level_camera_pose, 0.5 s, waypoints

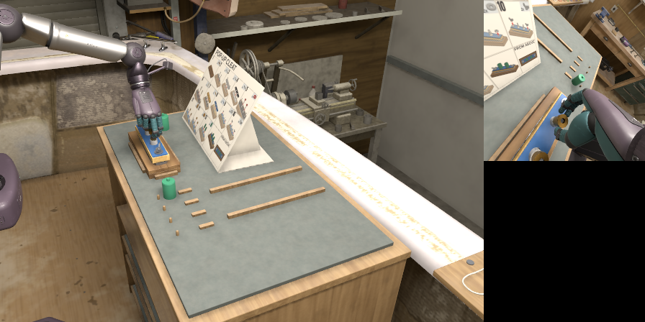R -279 669 1286, -10 98 15, 48 18 -86, 27, tips 16 26 124, 24 68 126, 6 68 126, -10 41 59, -22 40 54. Base. Camera 792, 0 52 85, 100 0 0
R430667572490598515548518414027t500500500i500500500m500500500r500500500l500500500 B500500500

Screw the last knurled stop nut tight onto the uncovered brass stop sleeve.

R430667572483598495595518525029t499499500i499500500r500499507l500499506
